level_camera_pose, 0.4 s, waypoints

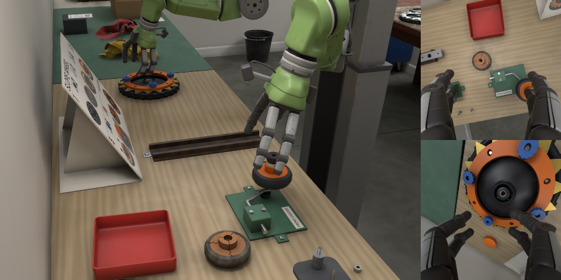R -246 524 1486, -32 94 14, 63 32 -71, 68, tips 18 -42 147, 18 42 147, -18 42 146, -18 -42 146. L 103 407 725, -31 95 -9, -3 8 100, 126, tips 18 74 147, 18 -74 147, -18 -74 147, -18 74 147. Base. Camera 1438, 1 48 88, 100 -1 0
R438631622468594514563532429068t500500500i500500500m500500500r500500500 L526602431469595491497508600126t500500500i500500500m500500500r500500500 B500500500

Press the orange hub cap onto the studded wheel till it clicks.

R429631616457589516588545489068
